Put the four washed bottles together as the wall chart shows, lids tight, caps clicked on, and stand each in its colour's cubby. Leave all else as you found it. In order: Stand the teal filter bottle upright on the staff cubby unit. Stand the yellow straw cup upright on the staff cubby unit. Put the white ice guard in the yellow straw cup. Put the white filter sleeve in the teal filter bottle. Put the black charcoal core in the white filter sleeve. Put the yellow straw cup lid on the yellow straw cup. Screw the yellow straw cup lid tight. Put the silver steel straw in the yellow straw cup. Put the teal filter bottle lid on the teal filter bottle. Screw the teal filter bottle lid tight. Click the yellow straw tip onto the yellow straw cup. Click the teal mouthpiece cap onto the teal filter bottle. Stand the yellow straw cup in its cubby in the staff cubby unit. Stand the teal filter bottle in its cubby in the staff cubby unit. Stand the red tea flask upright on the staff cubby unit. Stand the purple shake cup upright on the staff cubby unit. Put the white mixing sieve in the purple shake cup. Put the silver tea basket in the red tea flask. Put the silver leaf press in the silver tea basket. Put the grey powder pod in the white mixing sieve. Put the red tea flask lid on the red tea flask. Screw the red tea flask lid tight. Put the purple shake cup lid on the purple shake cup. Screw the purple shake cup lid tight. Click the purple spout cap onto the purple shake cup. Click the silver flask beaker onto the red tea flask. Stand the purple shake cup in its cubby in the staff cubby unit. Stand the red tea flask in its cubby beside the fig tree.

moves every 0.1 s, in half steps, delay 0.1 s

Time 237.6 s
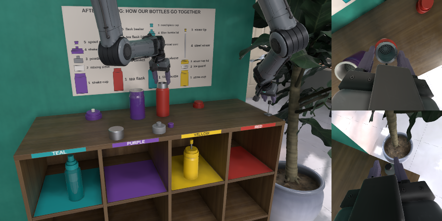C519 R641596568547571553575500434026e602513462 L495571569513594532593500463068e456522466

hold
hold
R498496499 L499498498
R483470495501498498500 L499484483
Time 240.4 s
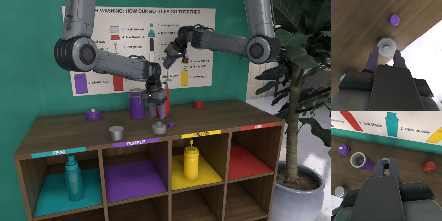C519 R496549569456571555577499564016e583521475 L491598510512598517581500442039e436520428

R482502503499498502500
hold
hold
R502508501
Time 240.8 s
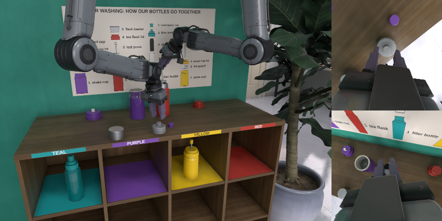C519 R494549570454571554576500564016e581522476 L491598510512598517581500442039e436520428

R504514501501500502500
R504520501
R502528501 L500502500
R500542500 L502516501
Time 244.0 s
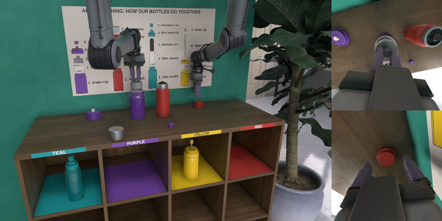C519 R548600604499600501495499600083e572511527 L462565558503598521599500487020e449523457

R510510501
hold
hold
hold
hold
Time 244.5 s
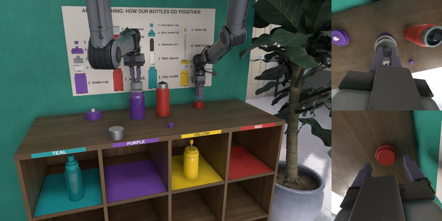C519 R549601604500600500493500600083e573511528 L462565558503598521599500487020e449523457

R499520498 L498506501498500499500
R499538498 L498514501
R501540498502500499500 L498518501
R500536500 L500524500
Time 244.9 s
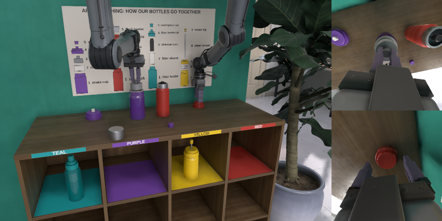C519 R549608604500600501493499600083e571510530 L462568558503598521599500487020e450523457

R500536500 L501536498
R499532502 L500544500
R500524500 L500536500
R500514500500500500460 L501522498499500502513
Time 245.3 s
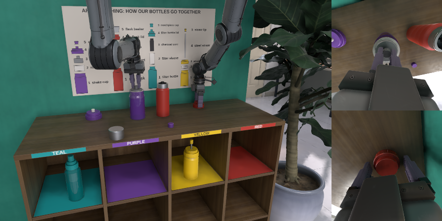C519 R549614604500600501493499600083e568507535 L462576558503598520599500487020e450523457

R500506500500500500460 L500510500
R500502500500500500460
L500500500
R502500501500500500460
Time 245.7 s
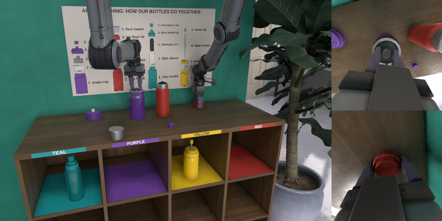C519 R549615604500600501493499600065e567506536 L462578558502598520599500487033e449523457

R502500501500500500490
R500500500500500500490 L500496500501498498500
R500500500500500500490 L504478499503492497500
R498494499 L510458501507482496500
R489466495501496496500 L524456503517456492500
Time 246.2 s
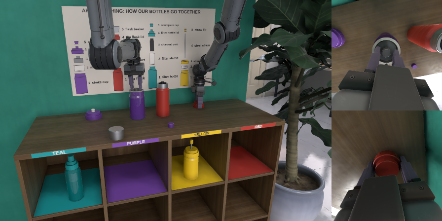C519 R549615604500600501492499600065e568506535 L462574558503597522600499492033e449523456

R480436488500492492500 L537466500525432484500
R472420475502482486500 L543476495529422477500
R462414471502472480500 L543482495532420474500
R459402468498460477500 L541490493534422468500e513502468
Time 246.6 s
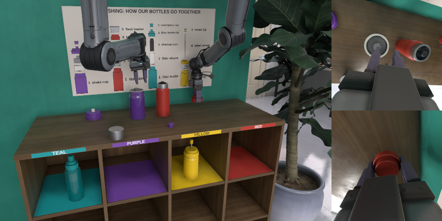C519 R544601600508600503482499598065e573513524 L470567558499591541590482540033e442523451

R465400469496456476500 L536496491531432465500e553502452
R483436481498470485500e481514472 L523500492519458478500
Re489512474 L505500497
Re495508480 L499500502
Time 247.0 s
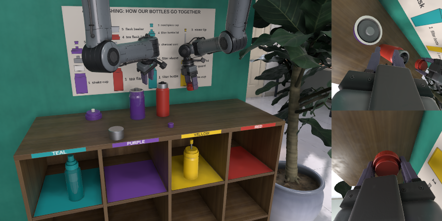C519 R538584595520598506459503591065e570516518 L477566556496583556561458567033e449524444

Re499506483
hold
R499500498e497506487
Re496506484 L500500500501500498500
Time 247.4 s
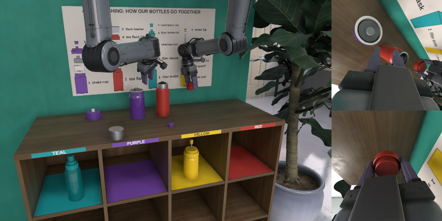C519 R538584595520598505459504591065e570518515 L477566556496583556562458567033e449523444

hold
Re495504495 L500500500500500500540
R490470493495482495500 L511504499510482488540
R473424478491452487500e502504494 L525512490522456467540
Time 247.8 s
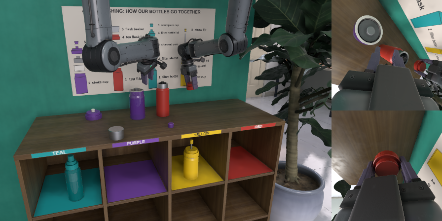C519 R538584595521598505457504590065e569518514 L477566557496582557560456567033e452523442

R457404467487436486500e498504493 L534524481530442450540
R448414465482432489500 L533530480533440443540e558478425
R445434474483438493500 L528534483532446436540e541478437
R448454479484448498500 L528538483530452429526e531478448
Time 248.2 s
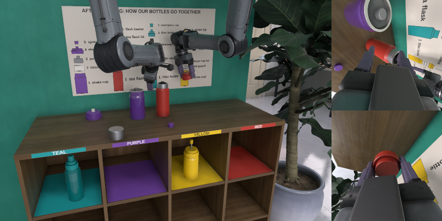C519 R528565588526596507421517559065e566519512 L484571553498569573507428569075e465519427

R445468474485450500500 L527542485527458425500e522484465
R431474470484446504500 L523540492526464420500e512490480
R414490459483436510500 L517536499524472415500e501498496
R400510449481426517500 L515532504520480412500e494506513
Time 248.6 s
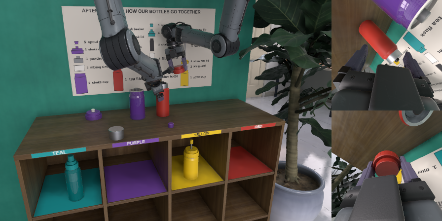C519 R514558582522597506404520520065e555519509 L489580551508550586445430546094e469517423

R409534439483428524500 L512530510518486412500e488514530
R432552439488438528500 L508526515516490413500e481518545
R460546456492458521500 L505520518514494421500
R484520481497484510500 L501516517511498430500
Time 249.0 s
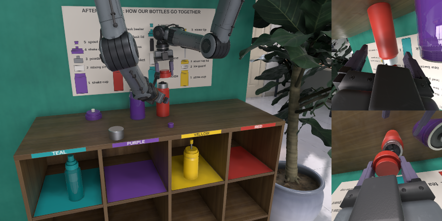C519 R496566569503600501405503469065e548520499 L491586554525527593408475531094e466520432

L498510514507500452500
R502500501
hold
L502502499500500500500
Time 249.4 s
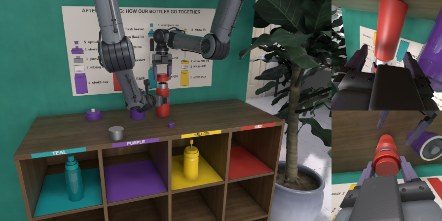C519 R495567568500600501406501465065e548521498 L491588556530514594405500530094e463521437

hold
hold
R500504500 L505502518
R501510502498500501500 L513506543501502502500
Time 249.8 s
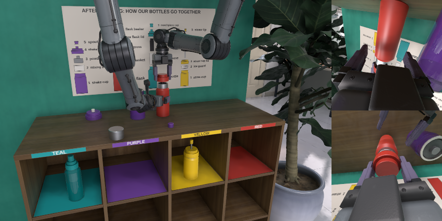C519 R495567568500600501406501465065e548521498 L492588556530514594405501530094e464522439

R501514504 L519506559
R499518502 L518506555
R501522498 L514506539
R501520498 L509504527
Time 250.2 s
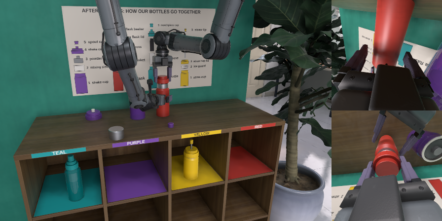C519 R495571568500600500406500465065e549521499 L495590568531514594405499531094e464522452

R500516500 L504504516
R500512500 L500502506
R500506500
hold
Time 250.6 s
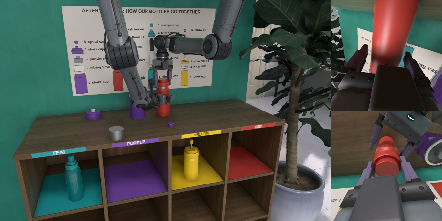C519 R495574568500600500406500465065e550521499 L496590571531514594405499531094e464522455

L500500500500500500460
R500504500 L500500500500500500460
L500500500500500500460
hold
L500500500500500500460
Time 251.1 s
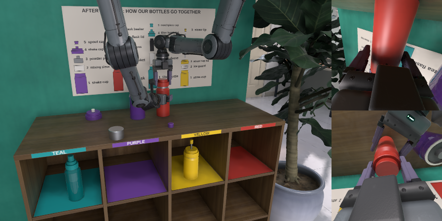C519 R495574568500600500406500465065e550521499 L496590571531514594405499531072e464522455

L500500500500500500460
L500500500500500500490
L500500500500500500490
L500500500500500500490
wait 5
R500504500500524500500
R500504500500550500500
R500504500500578500500
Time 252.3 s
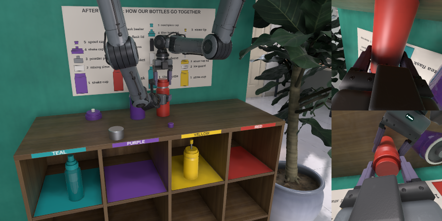C519 R495574568500600499403500478065e551521499 L496590571531514594405500531071e464522455

R501504498500602500500
R499504498500610500500
R498504499500612500500
R498504499500612500500
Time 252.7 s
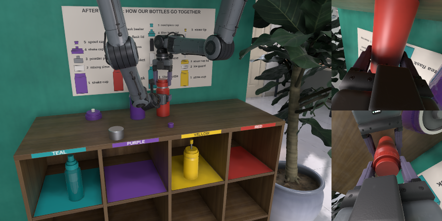C519 R495574568500600500414500550065e553521499 L496590571531514594405499531071e464522455

R500504500500612500500
R501504498500612500500
R498504499500614500500
R498504499500612500500
